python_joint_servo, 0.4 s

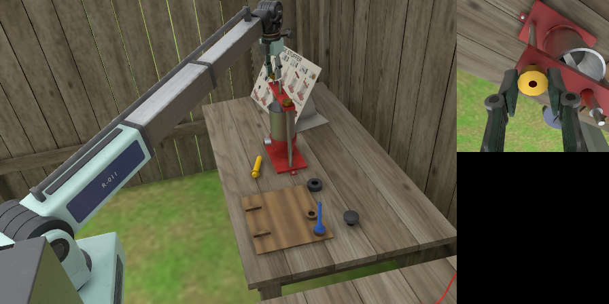R joints 45 98 268 268 0 -98 -166, 754 -692 309, 0 0 -100, -85 -52 0, 31. Torso joints 656. Base. Camera -569 -367 936, 82 -7 -57, -17 -98 -13
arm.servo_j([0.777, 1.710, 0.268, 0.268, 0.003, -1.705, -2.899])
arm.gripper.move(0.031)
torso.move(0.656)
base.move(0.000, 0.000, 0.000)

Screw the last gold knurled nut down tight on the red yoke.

arm.servo_j([0.778, 1.705, 0.269, 0.269, 0.003, -1.708, -2.898])
arm.gripper.move(0.000)
